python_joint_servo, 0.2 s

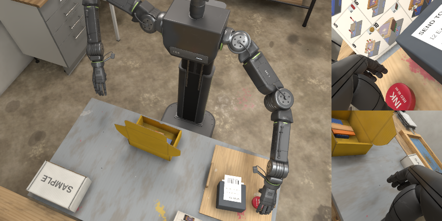R joints 16 115 -55 129 92 -9 -6, 342 -383 1046, 0 0 -100, 90 44 0, 81, tips 12 -11 103, 18 89 104, 3 89 105, -10 90 102, -24 87 86. L joints 46 55 -55 52 75 -36 -3, 589 517 921, 0 0 -100, -99 -12 0, 80, tips 13 7 104, 18 -85 105, 4 -86 105, -11 -85 102, -24 -85 87. Torso joints 855. Base. Camera 972 227 2109, -49 -20 -85, -37 93 -1
right.servo_j([0.276, 2.015, -0.966, 2.260, 1.610, -0.154, -0.111])
right.gripper.move(0.081)
right.move_thumb(0.012, -0.011, 0.103)
right.move_index(0.018, 0.089, 0.104)
right.move_middle(0.003, 0.089, 0.105)
right.move_ring(-0.010, 0.090, 0.102)
right.move_little(-0.024, 0.087, 0.086)
left.servo_j([0.796, 0.967, -0.959, 0.905, 1.315, -0.627, -0.049])
left.gripper.move(0.080)
left.move_thumb(0.013, 0.007, 0.104)
left.move_index(0.018, -0.085, 0.105)
left.move_middle(0.004, -0.086, 0.105)
left.move_ring(-0.011, -0.085, 0.102)
left.move_little(-0.024, -0.085, 0.087)
torso.move(0.855)
base.move(0.000, 0.000, 0.000)

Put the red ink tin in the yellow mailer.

right.servo_j([0.277, 2.015, -0.967, 2.260, 1.611, -0.153, -0.113])
right.gripper.move(0.080)
right.move_thumb(0.013, -0.011, 0.103)
right.move_middle(0.003, 0.090, 0.105)
right.move_little(-0.024, 0.088, 0.086)
left.servo_j([0.778, 0.896, -0.943, 0.787, 1.357, -0.580, -0.149])
left.gripper.move(0.079)
left.move_ring(-0.011, -0.086, 0.102)
left.move_little(-0.024, -0.085, 0.088)
